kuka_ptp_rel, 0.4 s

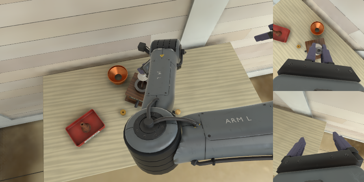R joints -33 -1 -1 138 10 -76 165, 338 -255 265, 49 -2 -87, 8 -100 6, 94. L joints 66 66 -92 113 -50 -45 -44, 491 352 272, 50 16 -85, 24 -97 -4, 21. Torso joints 642. Base. Camera 165 598 955, 34 -22 -92, -55 -84 0

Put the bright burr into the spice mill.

L: PTP_REL {A1 -0.65, A2 -0.15, A3 -0.38, A4 -0.52, A5 1.48, A6 -0.23, A7 -0.96}
L: GRIP(0.0)
